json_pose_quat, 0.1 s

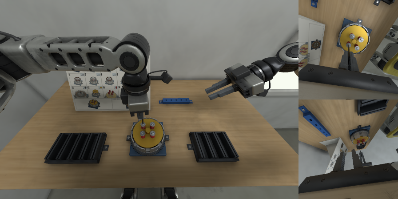R 390 -230 1051, 0 77 -64, -100 0 0, 22. L 319 32 1017, 0 0 -100, -99 -13 0, 4. Base. Head 0 47. Camera 120 0 1308, 68 0 -73, 0 -100 0
{"right": {"position": [0.390, -0.230, 1.051], "rotation": [0.300, -0.642, 0.640, 0.298], "gripper": 0.022}, "left": {"position": [0.319, 0.032, 1.017], "rotation": [0.001, -0.753, 0.658, 0.000], "gripper": 0.004}, "base": [0.000, 0.000, 0.000], "head": [0.002, 0.821]}

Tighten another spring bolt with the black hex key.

{"left": {"position": [0.322, 0.031, 1.016], "rotation": [0.001, -0.615, 0.788, 0.000], "gripper": 0.000}}
